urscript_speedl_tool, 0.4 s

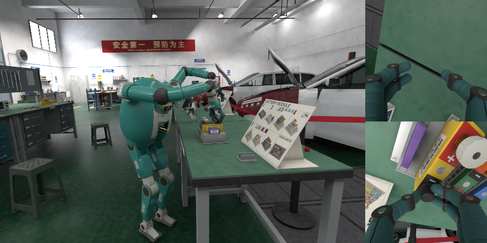R 227 245 1261, 29 93 24, -61 -1 80, 14, tips 0 -16 145, 12 16 146, -12 16 146. L 321 176 1781, 31 95 7, -87 31 -39, 50, tips 0 34 145, 12 -33 147, -12 -32 147. Base. Camera 378, 0 19 98, 100 3 0

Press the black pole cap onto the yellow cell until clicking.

speedl(in_tool([-0.003, 0.001, -0.009, 0.00, 0.00, 0.00]), a=5) # right
rq_move(255) # right
set_thumb([0.000, -0.006, 0.003]) # right
set_index([0.000, 0.004, 0.002]) # right
set_middle([0.000, 0.006, 0.003]) # right
speedl(in_tool([0.000, 0.000, 0.000, 0.00, 0.00, 0.00]), a=5) # left
rq_move(154) # left
set_thumb([0.000, 0.000, 0.000]) # left
set_index([0.000, 0.000, 0.000]) # left
set_middle([0.000, 0.000, 0.000]) # left
set_base([0.000, 0.000, 0.000])
